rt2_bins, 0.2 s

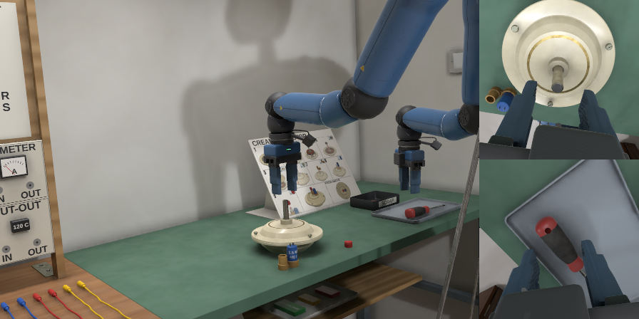R 319 -446 98, 1 1 -100, 72 -69 0, 48. L 551 -39 167, 0 0 -100, -33 -95 0, 48. Base. Camera -80 1169 438, 53 -84 -14, -85 -53 -6

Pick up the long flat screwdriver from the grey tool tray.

0 110 97 128 129 127 177 126 128 128 128 128 128 128 126 128 128 128
